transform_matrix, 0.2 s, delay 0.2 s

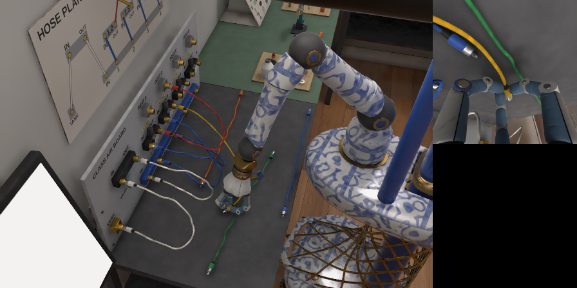R 364 352 825, 11 27 -96, -56 81 17, 7, tips 0 -10 130, 8 12 131, -9 -3 129. Base. Camera -54 1099 2029, 36 -59 -72, -86 -52 -1
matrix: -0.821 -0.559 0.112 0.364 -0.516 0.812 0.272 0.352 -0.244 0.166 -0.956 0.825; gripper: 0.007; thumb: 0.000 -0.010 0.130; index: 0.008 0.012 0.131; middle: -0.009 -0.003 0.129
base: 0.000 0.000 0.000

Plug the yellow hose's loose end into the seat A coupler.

matrix: -0.822 -0.559 0.111 0.363 -0.516 0.812 0.272 0.352 -0.242 0.166 -0.956 0.838; gripper: 0.000; thumb: 0.000 -0.002 0.124; index: -0.005 -0.003 0.120; middle: 0.005 -0.002 0.121
